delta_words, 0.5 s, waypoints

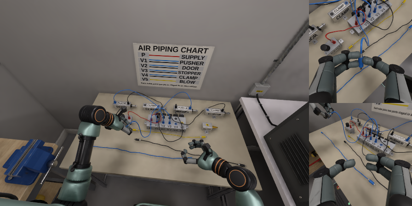R 150 604 255, -56 51 66, 77 1 64, 21, tips 0 -20 130, 12 19 130, -12 19 131. L -135 597 365, 38 87 32, 64 0 -77, 3, tips 0 12 128, 12 -8 130, -12 -9 130. Base. Camera 770, 0 75 66, 100 0 0

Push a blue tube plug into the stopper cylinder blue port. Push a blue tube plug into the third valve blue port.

R left 2 up 1 near 1 tipaway 0 open 1t500500499i500500500m500500500 L left 2 near 1 close 3t500485490i500513492m500514492 B505492488
